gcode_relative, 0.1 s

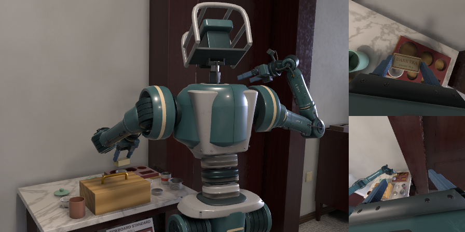R 294 -322 536, 82 46 -35, 45 -89 -10, 110. L 626 177 121, 44 20 -88, 39 -92 -1, 74. Base. Camera -993 595 582, 91 -39 -14, -40 -92 2

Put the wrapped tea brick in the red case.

T2 G91 G1 X0.5 Y-23.8 Z1.2 A0.2 B0.2 C-1.6 S62.6
